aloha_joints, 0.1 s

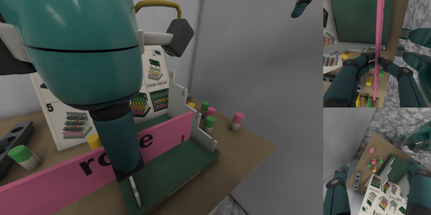R joints 100 120 -72 129 -63 95 91, 268 -400 344, 1 0 -100, -54 84 0, 126, tips 0 -75 146, 12 74 147, -12 74 147. L joints 98 25 -78 119 -96 88 -64, 285 -43 176, 9 2 -100, -100 -3 -9, 0, tips 0 9 144, 12 -8 146, -12 -8 146. Torso joints 479. Base. Head -30 33. Camera 185 -45 293, 72 -42 -55, -50 -87 0
[1.715, 0.440, -1.364, 2.080, -1.677, 1.535, -1.116, 0.00, 0.000, 0.009, 0.144, 0.012, -0.008, 0.146, -0.012, -0.008, 0.146, 1.746, 2.088, -1.261, 2.256, -1.108, 1.659, 1.582, 1.00, 0.000, -0.075, 0.146, 0.012, 0.074, 0.147, -0.012, 0.074, 0.147, 0.479, 0.000, 0.000, 0.000, -0.522, 0.580]

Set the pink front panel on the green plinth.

[1.736, 0.249, -1.383, 1.889, -1.703, 1.518, -1.116, 0.00, 0.000, -0.012, 0.132, 0.012, 0.009, 0.137, -0.012, 0.010, 0.137, 1.747, 2.089, -1.261, 2.256, -1.107, 1.658, 1.581, 1.00, 0.000, -0.075, 0.146, 0.012, 0.074, 0.147, -0.012, 0.074, 0.147, 0.479, 0.000, 0.000, 0.000, -0.521, 0.580]
